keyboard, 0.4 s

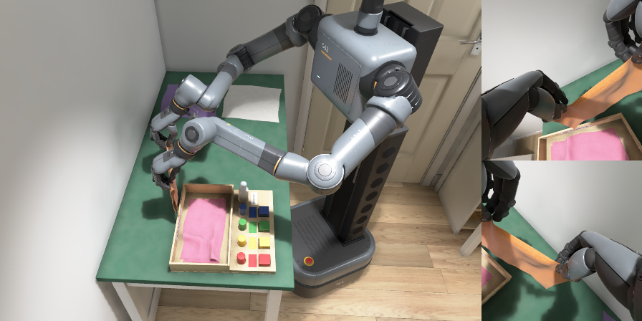R -248 868 914, 2 100 0, -98 2 -18, 0, tips 17 43 122, 24 57 124, 6 60 124, -13 53 121. L -219 866 753, 0 100 0, 98 0 18, 0, tips 15 -43 121, 24 -56 124, 6 -55 124, -13 -51 121. Base. Camera 1051, 0 72 69, 100 0 0

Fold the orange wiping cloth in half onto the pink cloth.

R> d1 s34 e4 L> a9 f2 s35 e4
